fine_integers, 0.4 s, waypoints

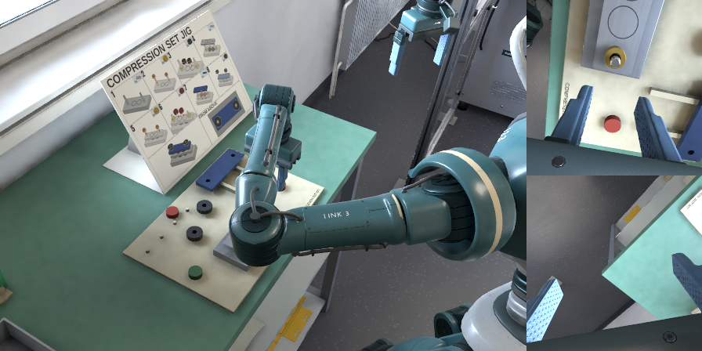R 416 17 326, 0 0 -100, 0 100 0, 110. L 405 363 113, -1 0 -100, 83 56 0, 43. Base. Camera -366 798 933, 65 -35 -67, -43 -90 5
41603,1673,32610,10,31410,-4,11000,40453,36255,11311,-14686,-27710,19,4282,0,0,0

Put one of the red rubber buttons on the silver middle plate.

41619,1665,32614,10,31414,3,11000,45424,31291,10376,-14679,-27699,4,4282,-12,2,-1
